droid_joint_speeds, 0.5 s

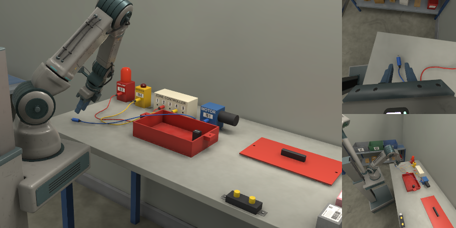R joints 42 41 51 125 -1 26 -88, 470 111 863, 1 51 -86, 100 -2 0, 31. Torso joints 489. Base. Camera -874 -802 1470, 87 33 -36, 37 -93 5

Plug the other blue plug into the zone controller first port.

[-0.08, 0.04, -0.03, -0.02, -0.04, 0.00, 0.00, 0.72, 0.000, 0.000, 0.000, 0.000]
